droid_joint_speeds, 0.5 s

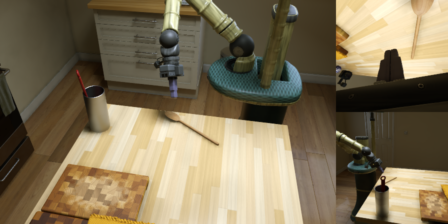R joints 16 49 80 123 139 -30 -76, 319 356 153, -19 53 -83, -40 -81 -42, 0. Torso joints 686. Camera 139 1347 874, 16 -76 -63, -98 -20 -1

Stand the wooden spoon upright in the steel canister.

[-0.04, 0.14, 0.02, -0.02, 0.18, -0.20, 0.09, 0.69, 0.000]
